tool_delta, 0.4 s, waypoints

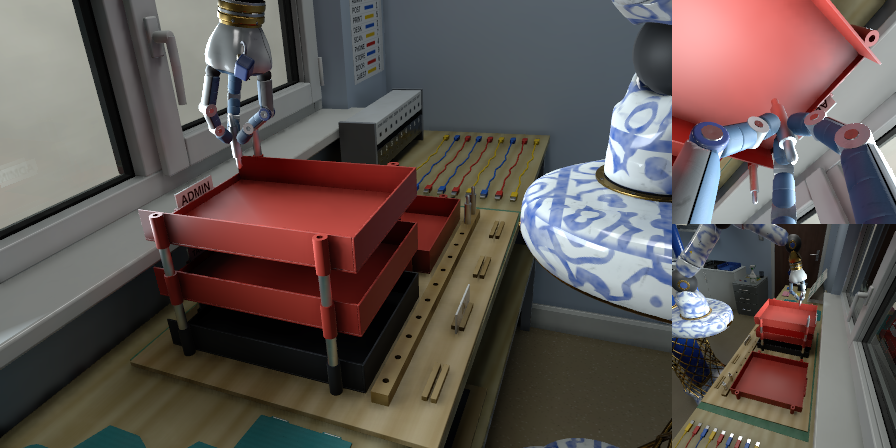R -161 191 738, -23 97 7, -93 -24 28, 8, tips 0 -12 146, 10 6 146, -11 6 146. Base. Camera 519, -4 42 90, 100 8 0

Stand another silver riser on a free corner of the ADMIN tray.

R580560516500501497492t500514493i484489489m517491489 B500500500
